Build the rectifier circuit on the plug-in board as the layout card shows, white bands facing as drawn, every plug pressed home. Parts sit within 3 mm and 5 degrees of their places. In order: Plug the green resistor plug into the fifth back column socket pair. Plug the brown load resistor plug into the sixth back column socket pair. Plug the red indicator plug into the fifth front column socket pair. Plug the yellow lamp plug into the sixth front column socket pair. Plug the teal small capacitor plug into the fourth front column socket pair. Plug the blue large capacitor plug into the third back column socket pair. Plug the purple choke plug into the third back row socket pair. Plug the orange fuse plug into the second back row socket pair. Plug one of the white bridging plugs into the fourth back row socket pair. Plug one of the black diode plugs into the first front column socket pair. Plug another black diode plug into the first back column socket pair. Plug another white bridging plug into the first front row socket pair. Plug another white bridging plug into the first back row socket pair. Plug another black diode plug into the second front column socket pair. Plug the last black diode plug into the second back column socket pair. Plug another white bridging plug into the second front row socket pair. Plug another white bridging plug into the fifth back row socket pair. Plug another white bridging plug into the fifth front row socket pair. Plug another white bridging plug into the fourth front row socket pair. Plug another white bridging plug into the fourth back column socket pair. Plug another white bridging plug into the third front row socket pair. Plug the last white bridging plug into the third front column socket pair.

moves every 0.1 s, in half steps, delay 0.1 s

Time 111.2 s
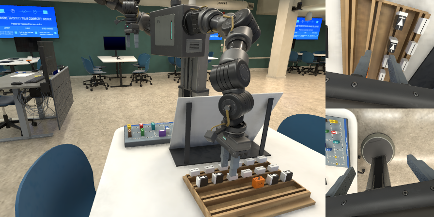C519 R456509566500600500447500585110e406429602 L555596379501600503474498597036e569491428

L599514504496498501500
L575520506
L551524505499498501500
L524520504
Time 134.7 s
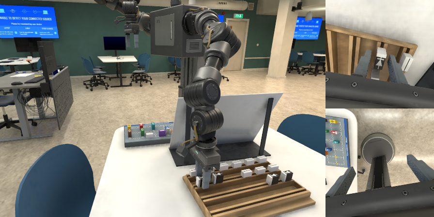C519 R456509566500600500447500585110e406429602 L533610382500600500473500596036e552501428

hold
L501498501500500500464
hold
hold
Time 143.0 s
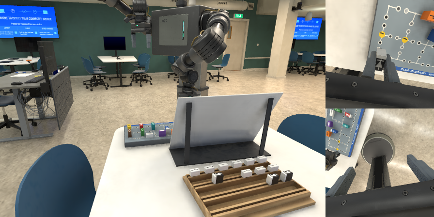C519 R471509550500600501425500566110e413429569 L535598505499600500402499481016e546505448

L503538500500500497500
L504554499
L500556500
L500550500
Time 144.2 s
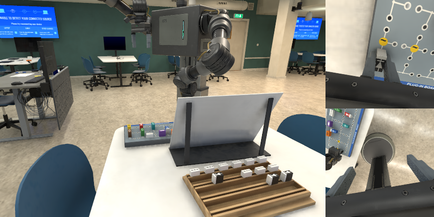C519 R471509550500600500425500566110e413429569 L536613505500600500402500481017e557518451

L501494499
L501492499
hold
L499492501500498500500
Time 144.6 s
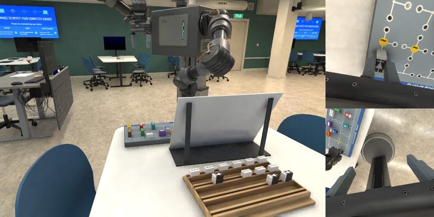C519 R470509550500600501425500566110e413429570 L536613504500600500402500482016e556518451

hold
hold
L500492500500498500520
hold
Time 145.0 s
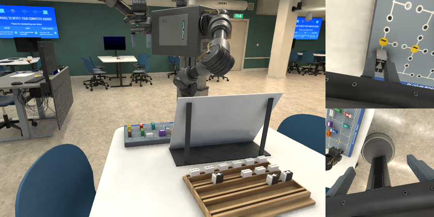C519 R470509550500600501425500566110e413429570 L536613505500600500402500481016e556518451

L500494500
hold
L501500501500500500500
hold
L500486500
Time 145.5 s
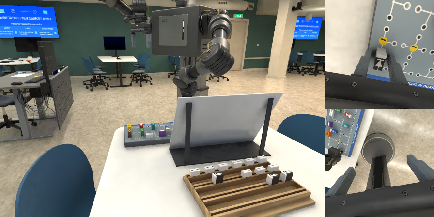C519 R471509550500600501425500566110e413429569 L536612505500600500402500481036e556518451

L500458497500502500500
L497428486501504501500e483440478
L495408468503506500500
L495400448503508500500
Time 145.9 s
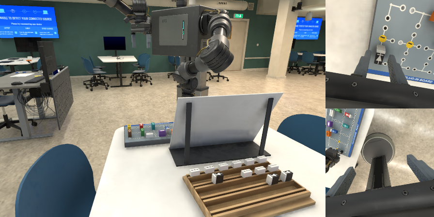C519 R470509550500600501425500566110e413429570 L535602503500600500401500483036e554507447

L495400434506510500500
L493406424506510500500
L494412419506508500500
L494414417506508500500
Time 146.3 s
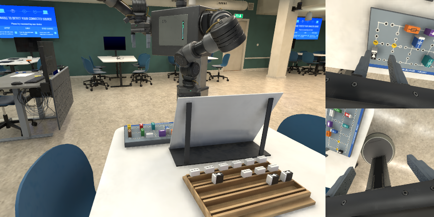C519 R470509550500600501425500566110e413429570 L534585491500600503401500488036e563492441

L494416414506508500500
L494418411506508500500e578418497
L499420410504510501500e571428505
L501422409504510501500
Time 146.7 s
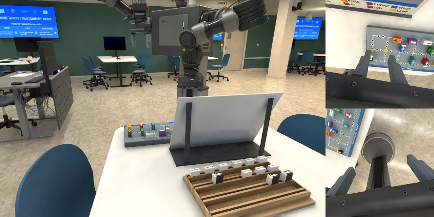C519 R470509550500600501425500566110e413429570 L533568474500600507400500494036e580475439

L506424408503512500500e551442510
L508424405503512500500e537438514
L511428405503514500500e529442514
L518432404501516499500e519440515
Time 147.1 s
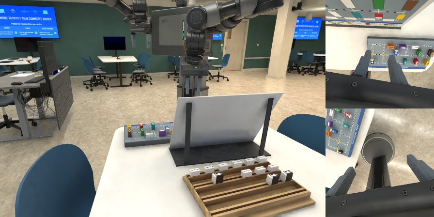C519 R471509550500600501425500566110e413429569 L534551454500599510400499503036e592460441

L527436401500520497500e514448514
L537446399499522499500e514464511
L548458399497526500500e519478510
L564476403494532500500e523488508
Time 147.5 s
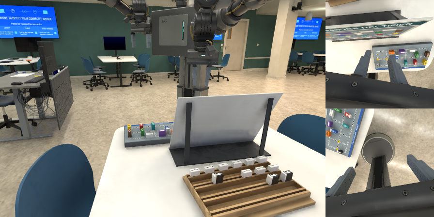C519 R470509550500600501425500566110e413429570 L539539436501599511401500515036e595453443

L579498410494536500500e527500507
L588520418493540499500
L594540429492540500500
L591556441493540502500
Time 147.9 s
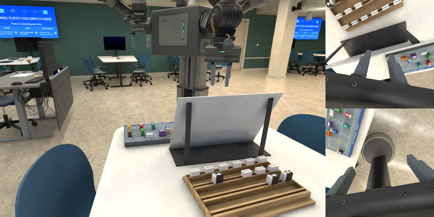C519 R470509550500600500425500566110e413429569 L553538418502600508407499538036e600452445

L590566448493538502500
L587576453493538502500
L586582458494536503500e540558505
L580584461496536501500e533562504
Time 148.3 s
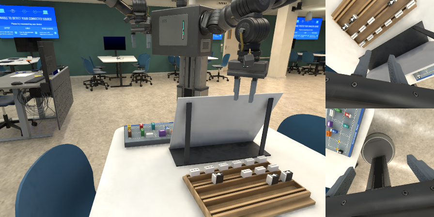C519 R471509550500600501425500566110e413429570 L571550407502600503421500561036e609459446

L577586461496534501500e530566504
L576590462496534501500e514566503
L572592463497532503500e504564501
L569596464499534501500e487564493
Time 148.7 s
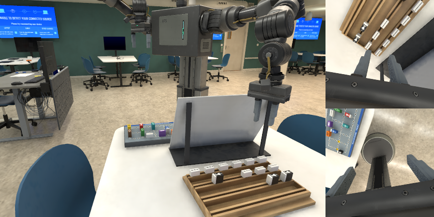C519 R471509550500600501425500566110e413429569 L586567399501600501437500578036e614472446

L563596464499534501500e472560492
L557598467497532500500
L550596468497532500500
L538588475499528499500
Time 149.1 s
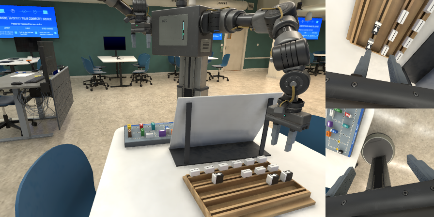C519 R471509550500600500425500566110e413429570 L599585392500600501456499590036e608484445

L524574484500524500500
L511552491500516500500
hold
L500508500
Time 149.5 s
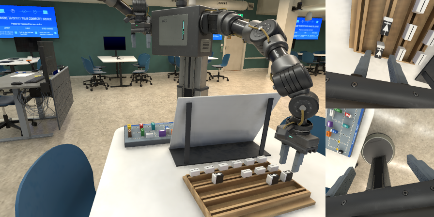C519 R471509550500600501425500566110e413429570 L605600388500600501472499596036e598498444

hold
hold
hold
hold
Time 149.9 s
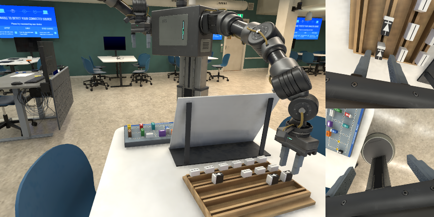C519 R471509550500600501425500566110e413429569 L605601388500600500472500596036e598499444

L497520500
L497540500e472548509
L497550500e465564513
L500542497497500500500e469560515
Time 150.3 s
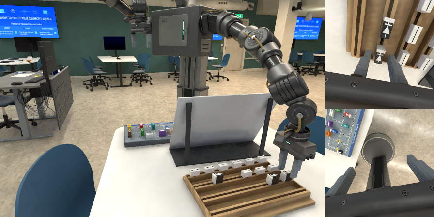C519 R471509550500600501425500566110e413429569 L605606388500600501472499596036e595504445

L499526499
hold
L501500501
L501500501500500500464
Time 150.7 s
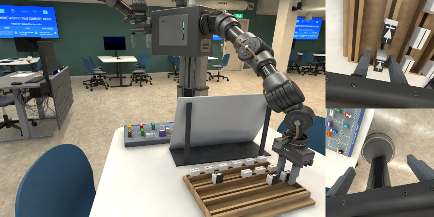C519 R471509550500600501425500566110e413429570 L605611388500600500472500596036e591512447

hold
hold
hold
hold
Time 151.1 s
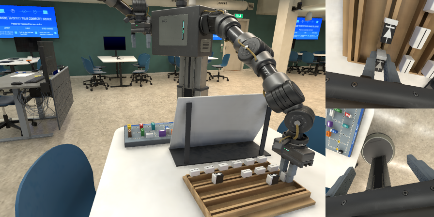C519 R471509550500600501425500566110e413429570 L605611388500600500472500596016e591512447

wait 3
L500498500
L500494500
L500472500
L499444501500498500500
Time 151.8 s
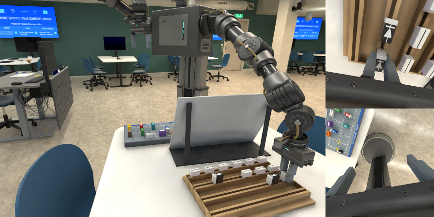C519 R471509550500600501425500566110e413429570 L605609388500600500472500596016e592509446

L487414504500494500500
L475396512500490500500
L456390519501486499500
L447396523503484500500
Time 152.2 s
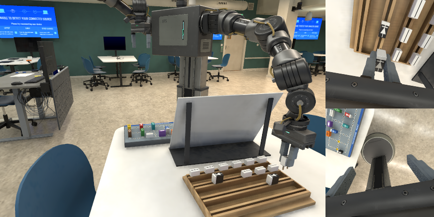C519 R471509550500600501425500566110e413429570 L602593389500600499468501595016e602494444

L434402525503482500500
L431406528503482500500
L427412529503482500500
L427412532501482501500
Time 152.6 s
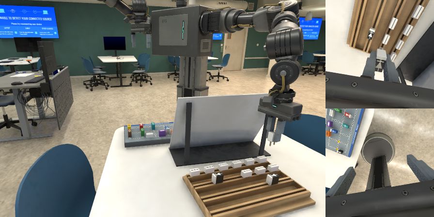C519 R471509550500600501425500566110e413429570 L587572395500600500456500590016e611478445

L426414534501482501500e499456501
L424414535501482501500e486444497
L424416538504482501500e482442496
L424416541504480501500e482438499
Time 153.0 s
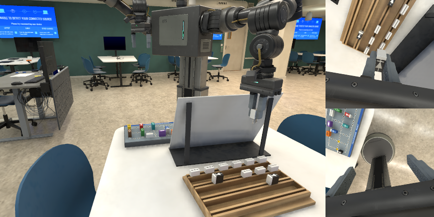C519 R471509550500600501425500566110e413429569 L575557400500600500446500584016e611471446

L426420545504480501500e480442500
L427420549503478503500e479442502
L426424559503476503500e482442505
L430432566503474503500e486450506
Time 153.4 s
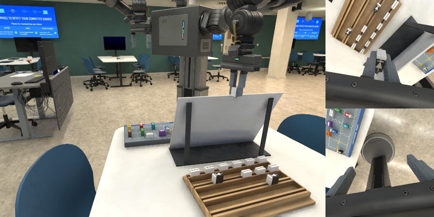C519 R471509550500600501425500566110e413429570 L560541409498600501435498576016e608460446

L435448579503472503500e490456507
L439466591503468506500e496470507
L448496600501466504500e500488503
L459520605503464503500e499502499
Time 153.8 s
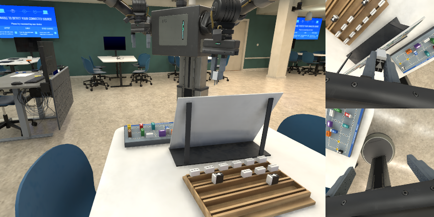C519 R470509550500600501425500566110e413429569 L547531426495600501421495561016e606451447

L471546602503466503500
L478560598501468501500
L483574592501470501500
L487580588501472499500
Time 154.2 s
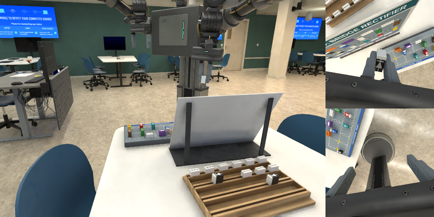C519 R471509550500600501425500566110e413429569 L541543448494600500408495539016e603454445

L490584582501472499500
L493586579501474499500
L494590575501474499500
L496592574501474499500
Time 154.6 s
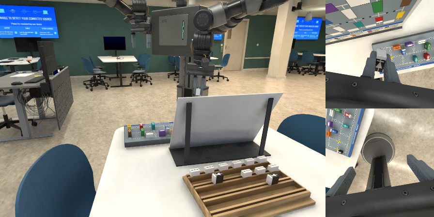C519 R471509550500600501425500566110e413429569 L540560463496600499402496521016e592463441

L497594572500474497500
L498594571500474497500
L497598569500474497500
L497596564501474499500e444604507
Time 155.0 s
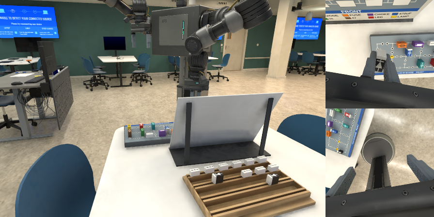C519 R471509550500600501425500566110e413429569 L539576476498600499400498505016e580474439

L497590558501476499500e455602512
L498582551501476499500
L499562538501478499500
L500544525501480499500
